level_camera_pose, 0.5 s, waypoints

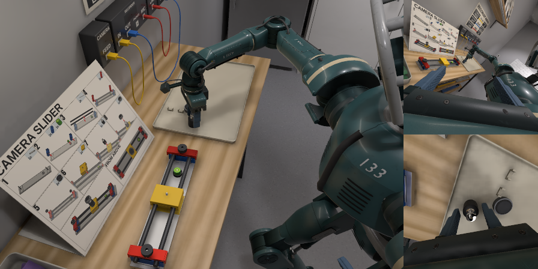R -23 758 823, 0 100 1, -34 -1 94, 50. L 150 485 177, -33 13 94, 84 -42 35, 110. Base. Camera 792, 0 71 70, 100 0 0
R494690456500600501466499594050 L538621294467513594584458535110 B500500500

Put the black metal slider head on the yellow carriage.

R494690456500600501465499594004
